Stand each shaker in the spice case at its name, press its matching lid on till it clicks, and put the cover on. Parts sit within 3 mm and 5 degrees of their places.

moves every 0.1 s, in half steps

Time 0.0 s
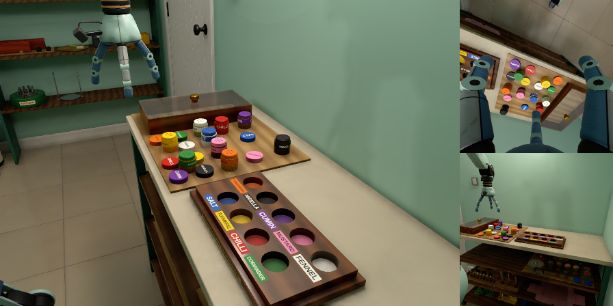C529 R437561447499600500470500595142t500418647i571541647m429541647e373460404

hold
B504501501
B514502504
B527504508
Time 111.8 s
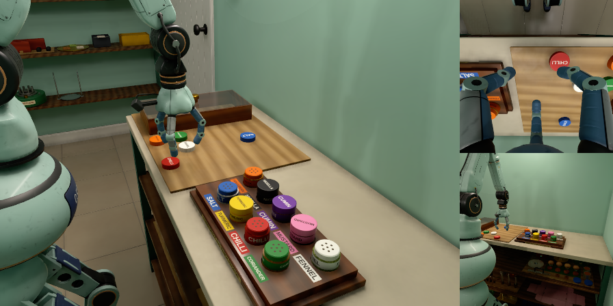C529 R463601448501600500510500599078t500453647i541523647m460523646e425462428

R444544576
R463550551
R484548525
R494530508
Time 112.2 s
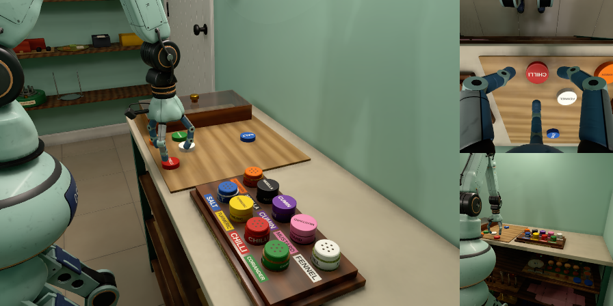C529 R456611457500600500510500599078t500453647i541523647m460523646e430467437

hold
hold
hold
R503522499t500512500i490494500m510494501
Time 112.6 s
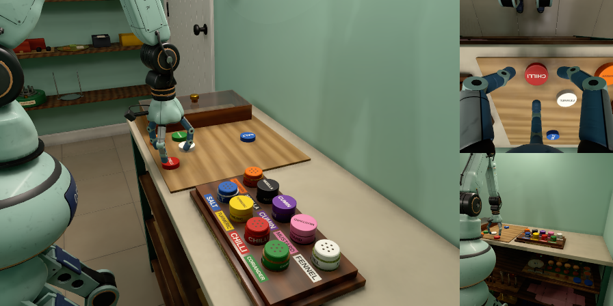C529 R456611457500600500510500599077t500453647i540523647m460523646e431467438

R503542499
R501540498t500512500i489494500m510494500
R500532500t500512500i489494500m511494500
R500518500t500507498i492495497m508495497
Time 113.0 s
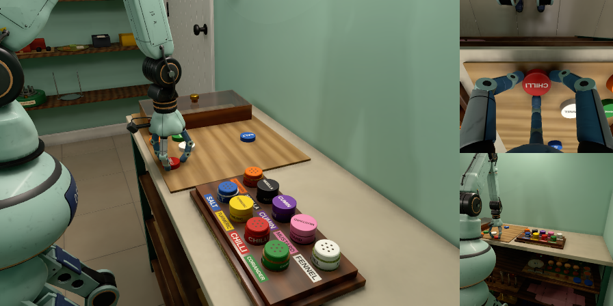C529 R456620457500600500510500599047t500470647i528516647m473516647e437473442

Rt500504500i496498500m504498500
R500502500t500509497i488493496m511493496
Rt500519493i477487490m522487490
Rt500526488i468482482m531482482
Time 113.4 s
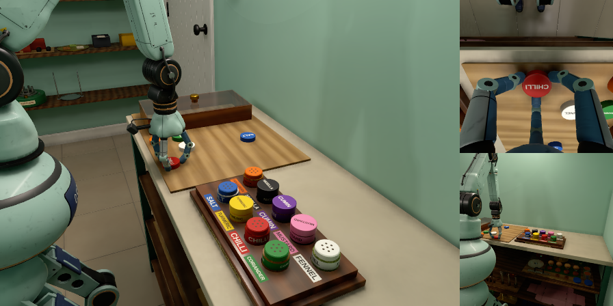C529 R456620457500600500510500599044t500471646i526515647m474515646e437474442

hold
R500496500t500524489m530483483
R501480498
R503458493
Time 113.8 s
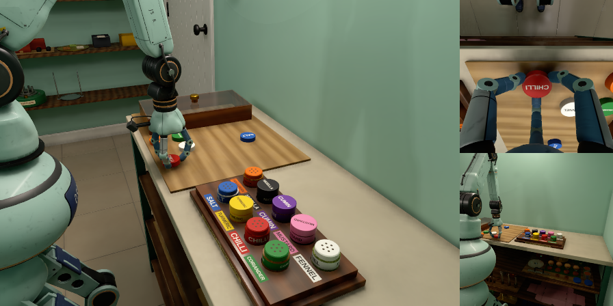C529 R456618457500600500510500599043t500472646i526515646m474515646e436472441

R516438476
R529426456
R544438435
R555456420
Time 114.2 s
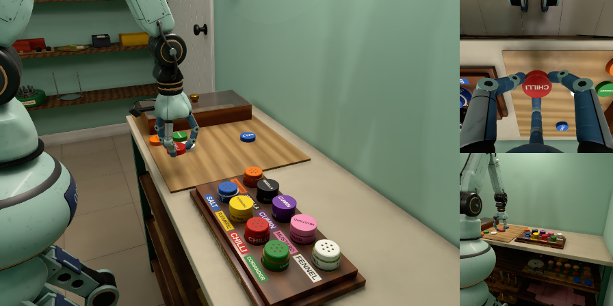C529 R464603446500600501510499599043t500472646i526515646m474515646e428463430

R561476414
R562488412
R563494408
R561498409
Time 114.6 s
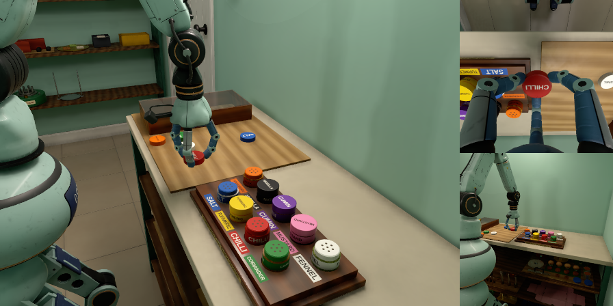C529 R476600429500600501510499599043t500472646i526515646m474515646e431463421

R561502409
R563502408
R562502410
R560502411
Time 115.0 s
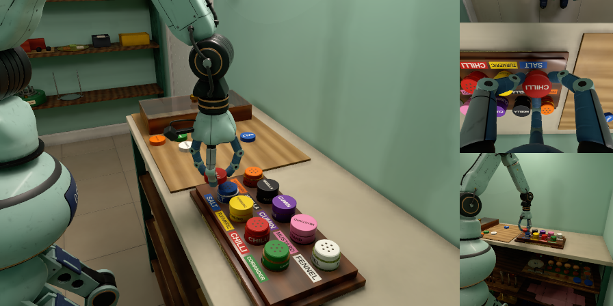C529 R491600407499600501510499599043t500472646i526515646m474515646e439467413

R560500411496500498500
R562500410
R562502410
R559504413
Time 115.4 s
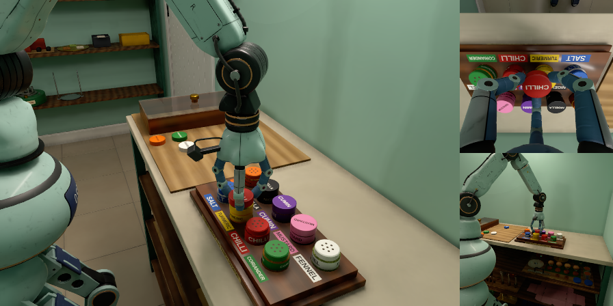C529 R505601387500600501510499599043t500472646i526515646m474515646e446474404

R548504432i469484482
R533504454
R516504475
hold
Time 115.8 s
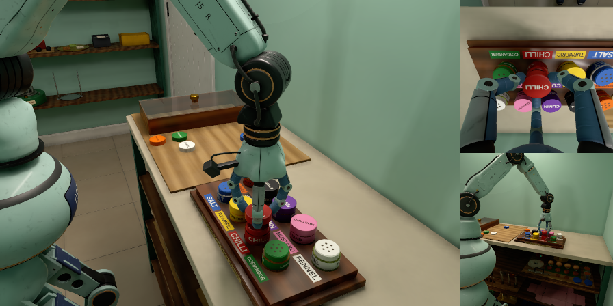C529 R511602378500600500510500599043t500472646i525515646m474515646e451479398

hold
hold
hold
R501514503
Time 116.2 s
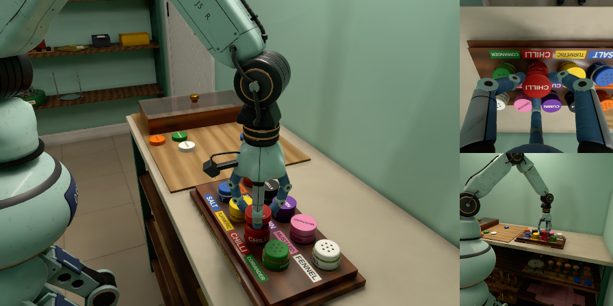C529 R511602378500600500510500599043t500472646i525515646m474515646e451479398

R501526503
R499528502
R500520500
R500510500
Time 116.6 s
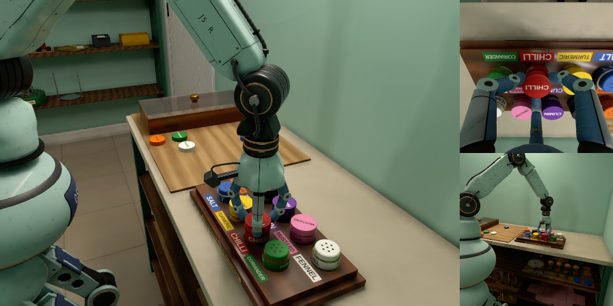C529 R511607378500600500510500599043t500472646i525515646m474515646e453482398

hold
hold
R500510500i470483483m531484483
R500518500
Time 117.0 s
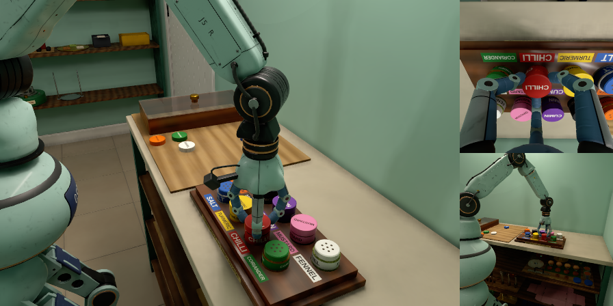C529 R511608378500600500510500599042t500472646i526515646m474515646e454482397

R500524500
R500528500
R500528500m529482484
hold
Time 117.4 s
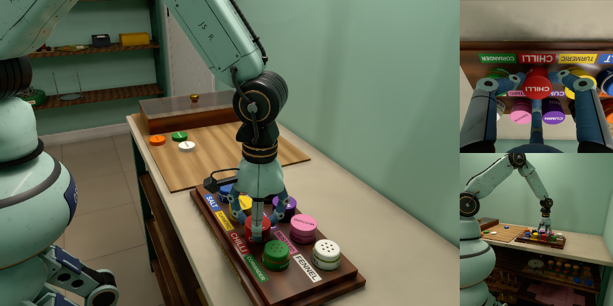C529 R511610378501600500510500599042t500473645i526514645m474516645e455483397

hold
hold
R500508500t500512496i484491494m516490494
R500494500t500501500i499500500m501500500
R500494500t500498500i502501500m499501500
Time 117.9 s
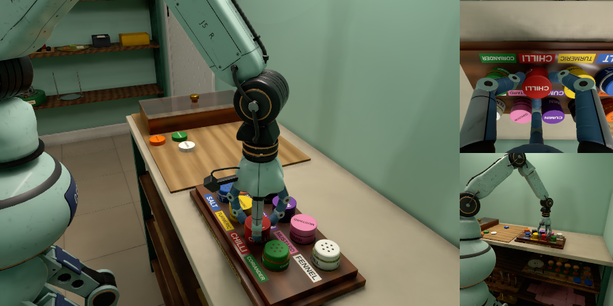C529 R511609378500600500510500599045t500471646i527515646m473517646e454483397

R500494500t500496500i503502500m497502500
R500490500t500489500i508505500m492504500
R499482502t500482500i514508500m486508500
R491466518t500487500i511507500m489506500
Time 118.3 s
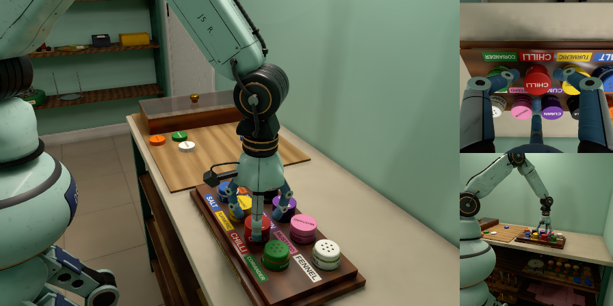C529 R510606379500600500510500599070t500457646i537521646m463522646e453481398

R484454539m494503500
R471462566
R461478588t500499501i501500501
R458490599
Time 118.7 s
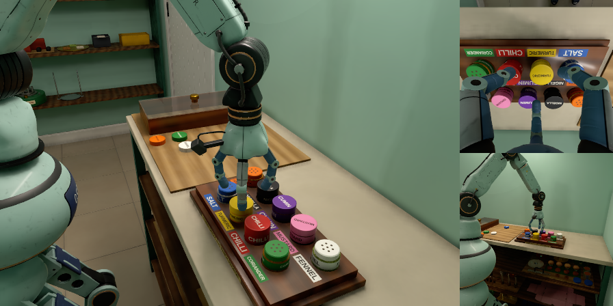C529 R503599395501600500510500599078t500453646i541524646m460524646e446473405

R458496599
R457500601
R457500601
R455500600
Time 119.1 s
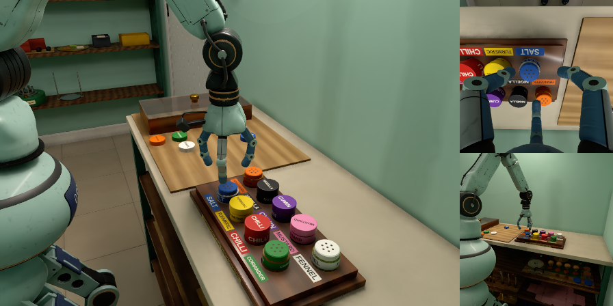C529 R494598417501600499510501599078t500453647i541523647m460524646e440468416

R455500600
R456500599
R457500601
R458500599
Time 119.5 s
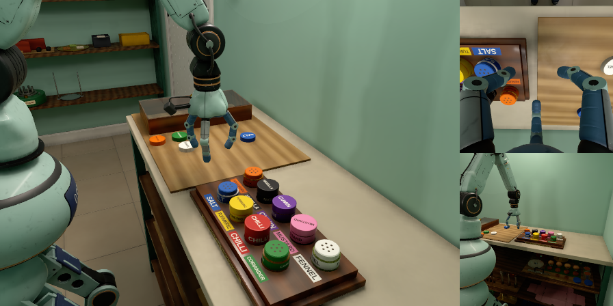C529 R484598439501600499510501599078t500453647i541523647m460524646e434466425

R456502599
R455500600504500502500
R457500601
R458506599
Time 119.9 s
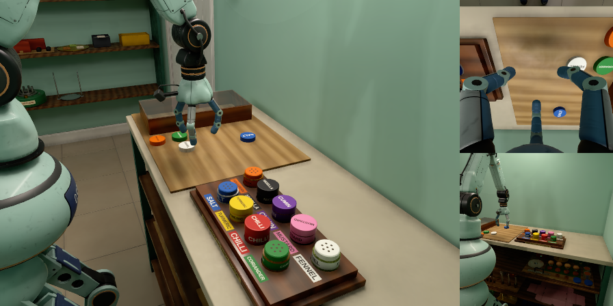C529 R474599461500600500510500599078t500453647i541523647m460524646e430466433

R458514599
R458530593
R463544584
R476550555
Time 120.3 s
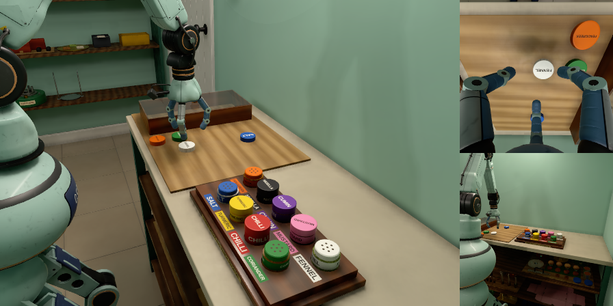C529 R466605478500600499510501599078t500453647i541523647m460524646e430470445

R488546525
R498528508
R499510502
hold
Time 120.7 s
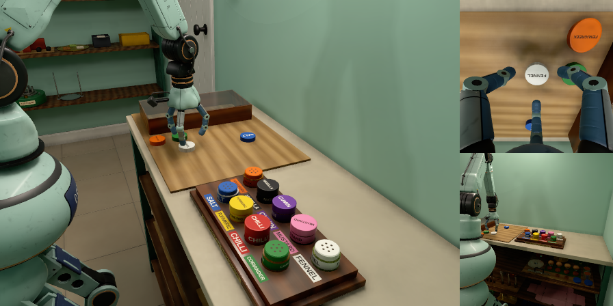C529 R465611482500600500510500599078t500453647i541523647m460524646e433474450

hold
R501520498t500506500i495497500m505497501
R501540498t500512500i489494500m510494501
R500542500t500512499m510494500
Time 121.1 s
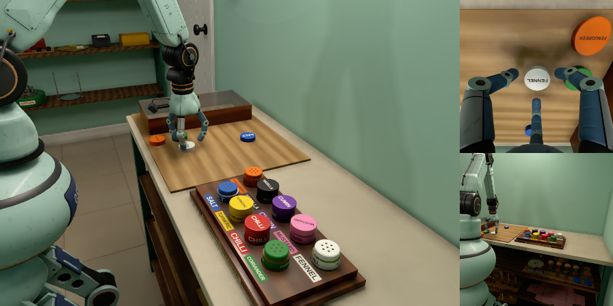C529 R465616482500600500510500599063t500461647i535520647m466520647e435477451

R500532500t500513500i489494500m511494500
R500518500t500503499i498499499m502499499
Rt500507498i490495497m510494497
R500502500t500505500i495497500m504497500
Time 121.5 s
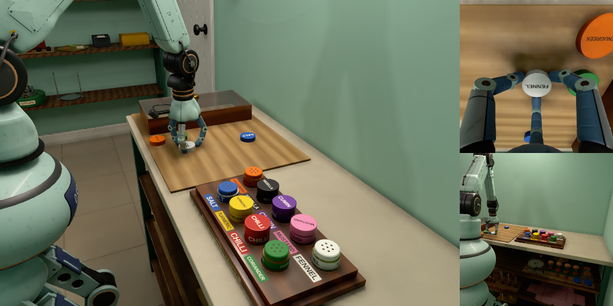C529 R465620482500600500510500599046t500469646i527516646m473516646e437480453

Rt500500501i501501501m499500501
R500500500t500507497i489494496m510494496
Rt500517493i477487489m523487489
R500496500t500523489i470483483m530483483
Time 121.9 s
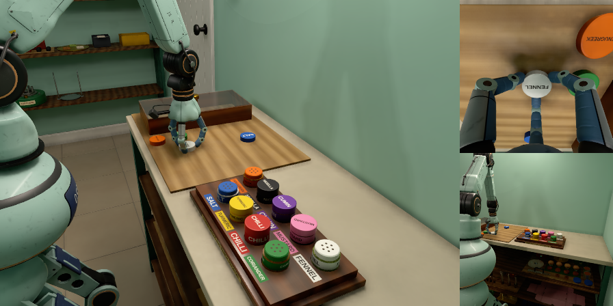C529 R465620482500600500510500599043t500471646i526515646m474515646e437480453

R501480498t500522490
R503460495i472484485
R513438477
R529426458t500521491
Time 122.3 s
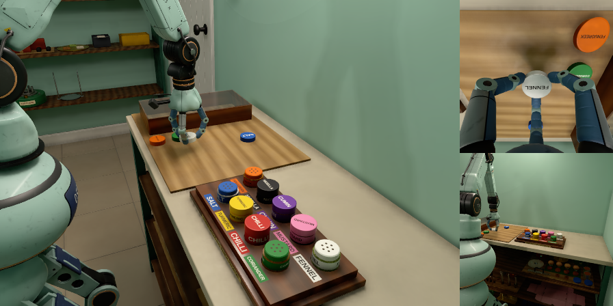C529 R467609478500600500510500599043t500472645i526515645m474515645e434474448

R541438436
R551458420
R556474414
R556486409
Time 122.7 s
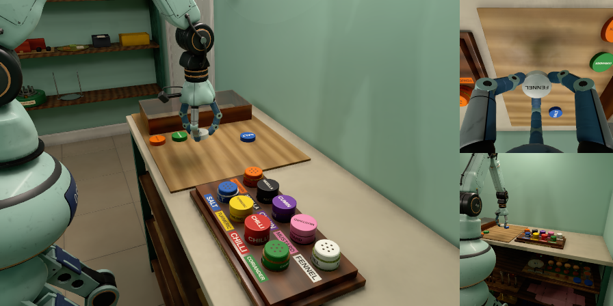C529 R478601461500600501510499599043t500472645i526515645m474515645e433468437

R557494407
R559498408
R558500410
R558500410
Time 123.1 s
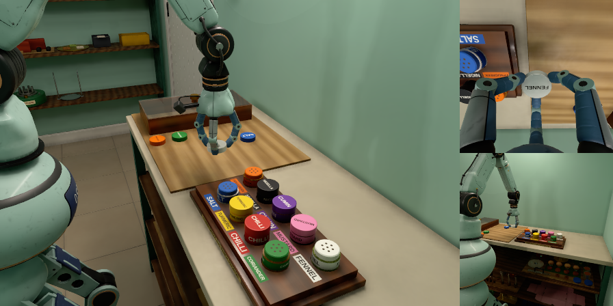C529 R491600441500600501510499599043t500472645i526515645m474515645e438469428

R556500409
R556502409
R557500407
R556500409
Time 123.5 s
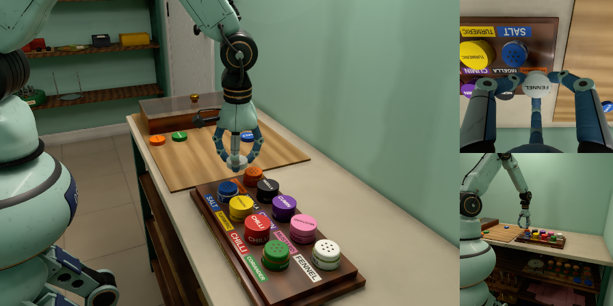C529 R503600421500600501510499599043t500472645i526515645m474515645e444472419

R558500410
R558502410
R556500409
R557500407
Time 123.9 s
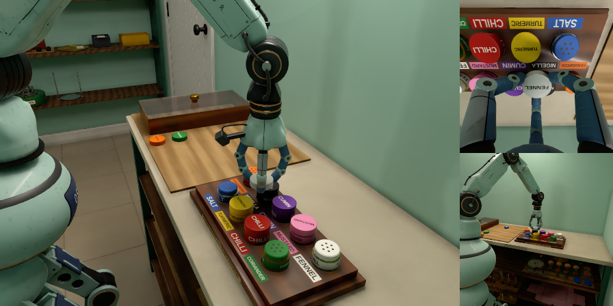C529 R516600401500600501510499599043t500472645i526515645m474515645e451478410

R556500409496500498500
R555500411
R555500411498500499500
R555500411
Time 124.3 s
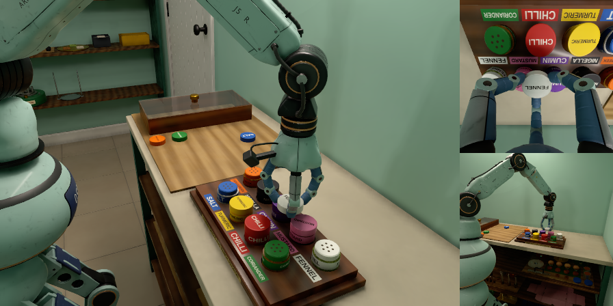C529 R528600381499600500510500599043t500472645i526515645m474515645e458487400

R558502410i472485485m529485484
R554504413
R543504432
R530504450
